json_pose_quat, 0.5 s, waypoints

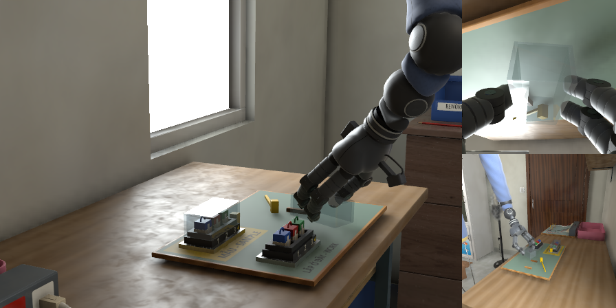R 662 85 57, 53 -31 -79, 50 87 0, 45, tips 0 -34 176, 15 33 178, -15 33 178. Camera 448 1283 406, 30 -93 -21, -95 -31 0
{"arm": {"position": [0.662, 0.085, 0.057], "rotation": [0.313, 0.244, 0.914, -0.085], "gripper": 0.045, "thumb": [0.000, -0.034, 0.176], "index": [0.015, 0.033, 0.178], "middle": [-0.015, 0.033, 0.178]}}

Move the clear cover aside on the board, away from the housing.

{"arm": {"position": [0.688, 0.015, 0.074], "rotation": [0.325, 0.058, 0.944, -0.022], "gripper": 0.030, "thumb": [0.000, -0.021, 0.173], "index": [0.015, 0.023, 0.175], "middle": [-0.015, 0.023, 0.175]}}
